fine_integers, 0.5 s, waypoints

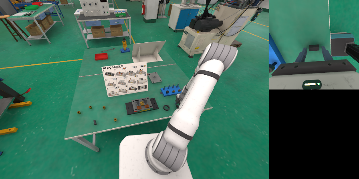R 423 -285 827, 0 -1 -100, -100 -3 0, 53. Base. Camera 1 144 1601, 64 -5 -76, -8 -100 0
42267,-28482,82693,22550,-21834,104,5260,0,0,0

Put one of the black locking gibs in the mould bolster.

42293,-28491,82709,22532,-21796,29,0,7,0,0
